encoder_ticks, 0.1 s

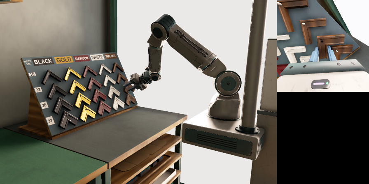R joints -25 47 -47 118 -33 -50 -88, 690 -92 146, 89 2 -46, -31 -72 -62, 29. Torso joints 509. Camera -277 1203 449, 55 -81 -20, -82 -57 1
1765,2583,1509,3386,1675,1476,1048,29,509

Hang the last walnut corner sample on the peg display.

1771,2594,1514,3368,1676,1482,1054,0,509
